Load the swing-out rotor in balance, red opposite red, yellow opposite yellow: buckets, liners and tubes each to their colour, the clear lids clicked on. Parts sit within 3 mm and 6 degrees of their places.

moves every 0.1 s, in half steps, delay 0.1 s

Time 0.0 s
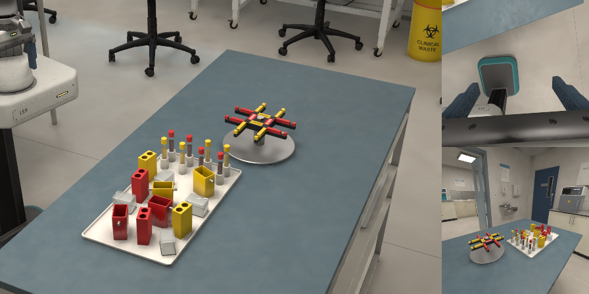C532 R372683623500600500439500421110e340602707

hold
B503500503
B509500510
B518500522
B527501536
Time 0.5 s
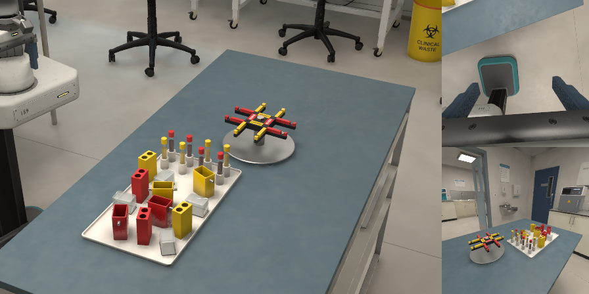C532 R373683623500600500439500421110e341602707

R506502499 B535501548
B541502560
B546503569
R502500501 B550504576
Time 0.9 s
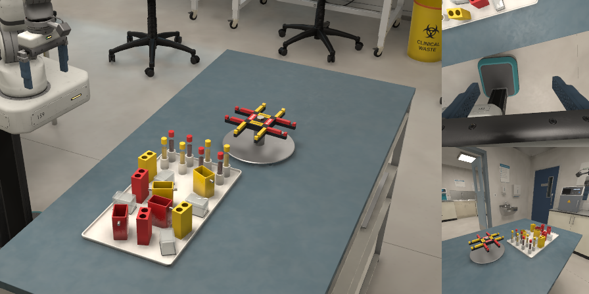C532 R397683619500600500448500415110e355602701

B552505579
B550506579
B547507576
B543508565
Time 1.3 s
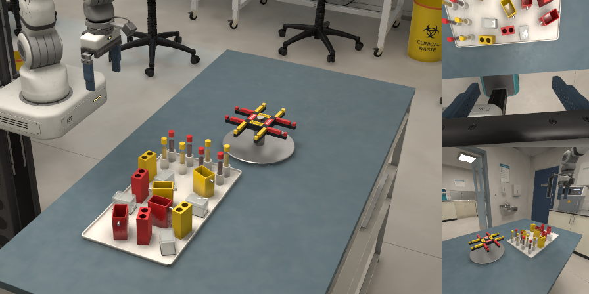C532 R429683621500600500461500408110e377602694

B537510550
B528510533
R496498499 B519512516
R494498498 B510514500
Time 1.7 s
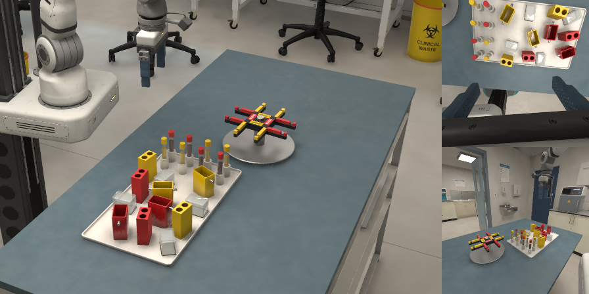C532 R461683629500600500478500402110e395602692

hold
hold
hold
hold
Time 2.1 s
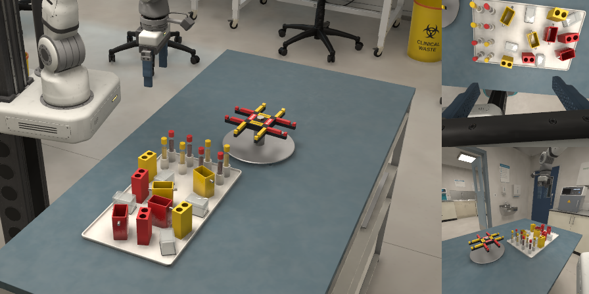C532 R461683628500600500478500403110e397602692

hold
hold
hold
hold
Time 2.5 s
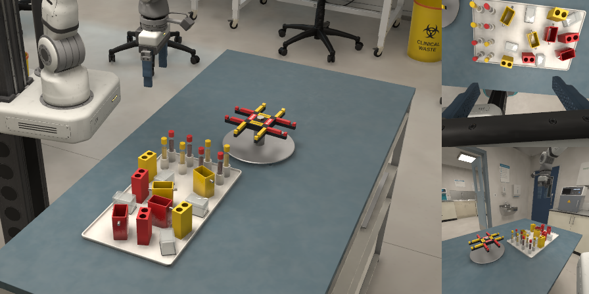C532 R460683628500600500478500403110e397602692

R508506499500504500460 B500500500
R518516499500510500460
R532544498500520500460
R548574495500526500500
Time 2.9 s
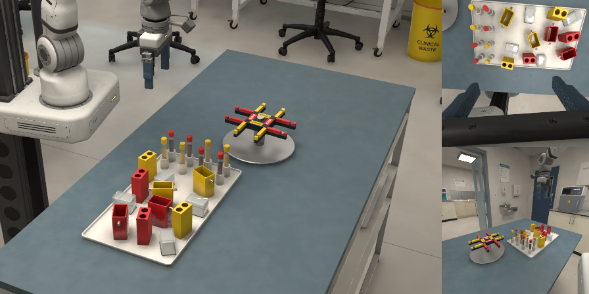C532 R462685628500600500473500404106e397603691

R556596494500528500460
R552600496500528500460
R548602498500528500500
R549604496498528499500
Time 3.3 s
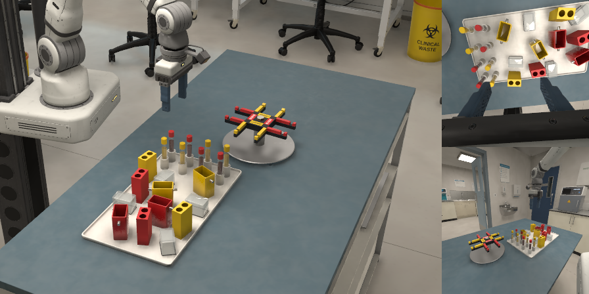C532 R474704627500600500454500411070e409607683

R549604496498528499500
R548602498501528498500
R547602496501526498500
R545604495498524499500
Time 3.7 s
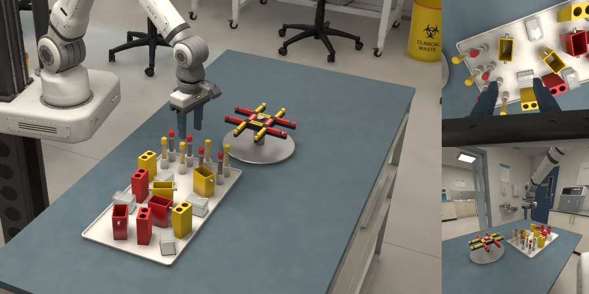C532 R484726626500600501437500422052e422614674

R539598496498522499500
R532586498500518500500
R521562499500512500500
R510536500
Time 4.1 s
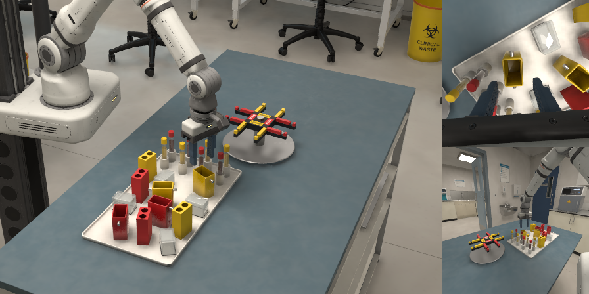C532 R492746625499600500426500432052e435624667

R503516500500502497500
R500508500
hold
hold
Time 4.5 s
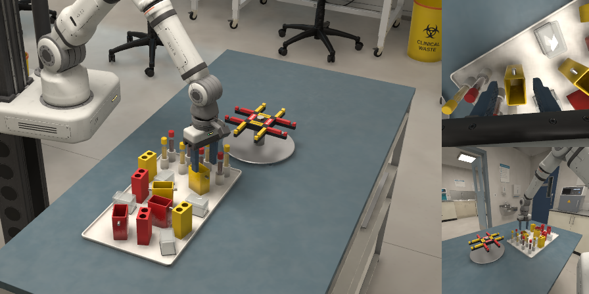C532 R493750625500600500425500434052e438627665

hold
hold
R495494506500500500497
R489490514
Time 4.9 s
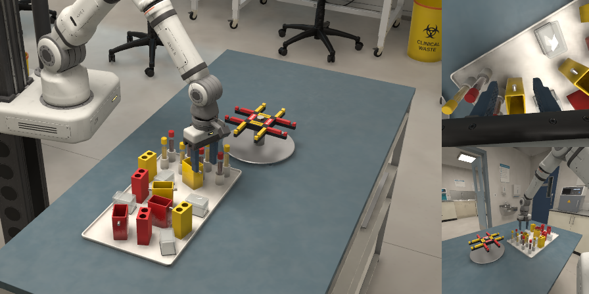C532 R493749625500600500425500434052e438627665

R477492528
R469500542499502502500
R472508539
R480518528
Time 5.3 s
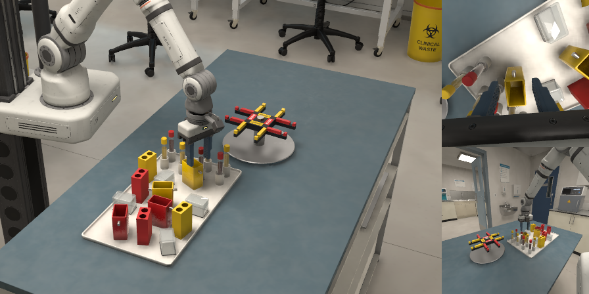C532 R488749632500600500425500434049e435624668

R490532512
R496544505
R499538502
R500526500
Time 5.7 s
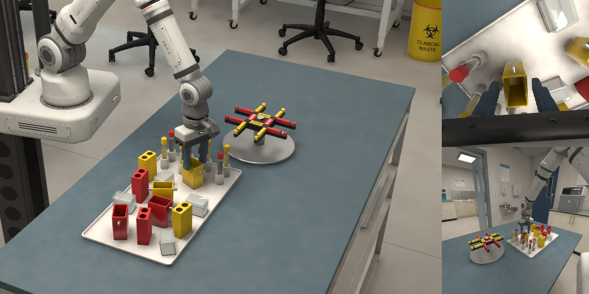C532 R486756634500600500425500434049e437625668

R500512500
hold
hold
R498498499500500500460
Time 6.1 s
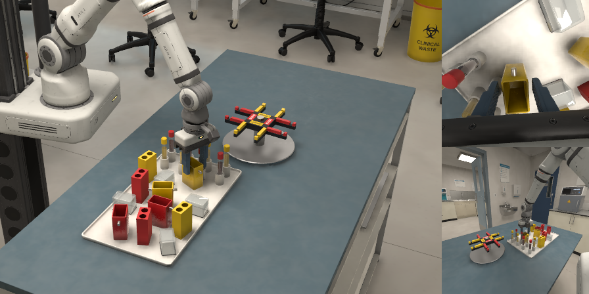C532 R486758634500600500425500434049e439627667

R498498499500500500460
R500500500500500500460
R500500500500500500462
hold
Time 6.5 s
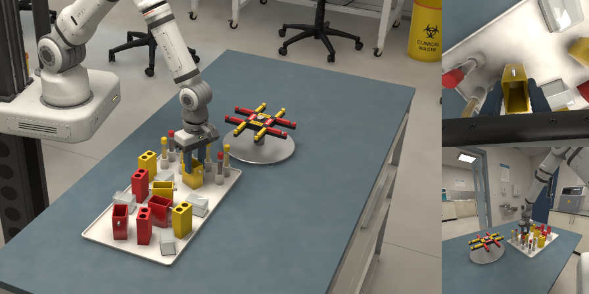C532 R486758634500600500425500434036e439627667

hold
hold
hold
hold
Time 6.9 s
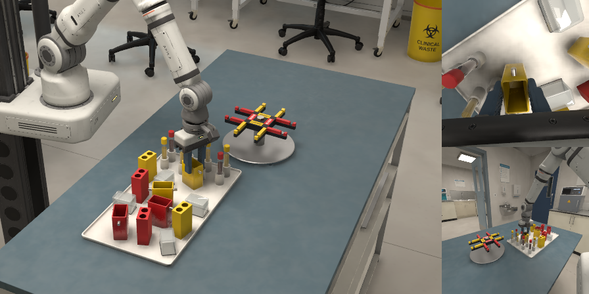C532 R486758634500600500425499434035e439627667

hold
hold
hold
hold
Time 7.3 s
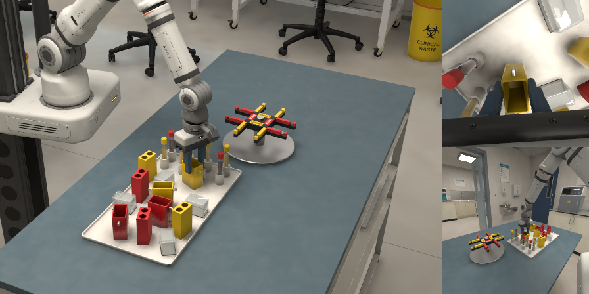C532 R486758634500600500425499434035e439627667

hold
hold
hold
R500498500
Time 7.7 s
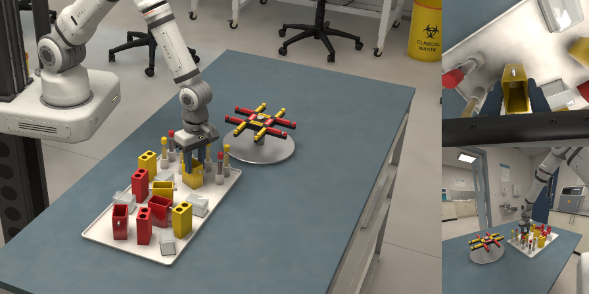C532 R486758634500600500425499434035e439627667

R500484500
R500464500
R500432500
R500404500
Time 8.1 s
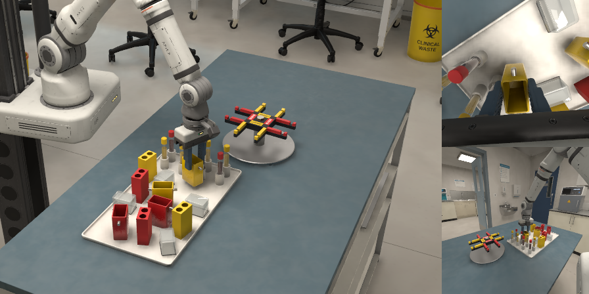C532 R486753634500600500425500434035e437625668

R503390503
R508390509502498501500
R532408528502492501500
R555428547502486501500
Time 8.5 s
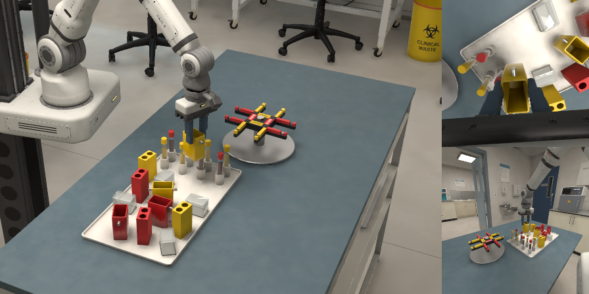C532 R487731636500600500425500433035e428616675

R574454564503482503500
R582472571505480504500
R585490573505478504500
R585500573503478503500
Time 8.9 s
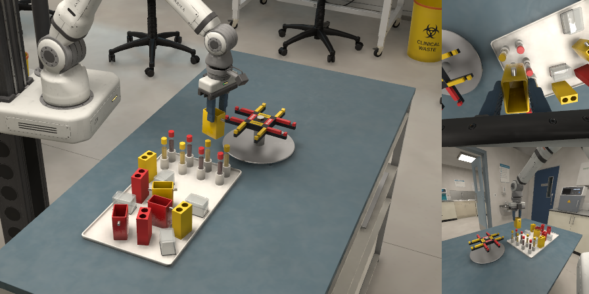C532 R502723649497600502435499424035e431616682

R584510575503480503500
R580516572503480503500
R572526563503482503500
R560532553503484503500
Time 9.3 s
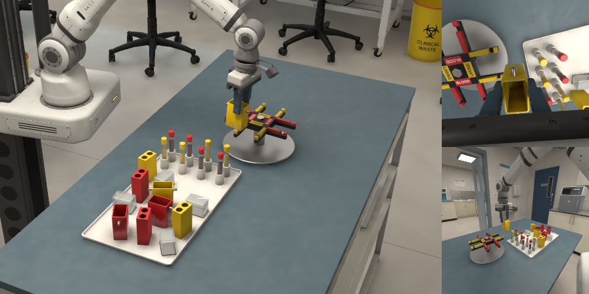C532 R519725664494600503447500415035e443623686

R539530534502490501500
R517522517500494500500
R505512504
R499506502
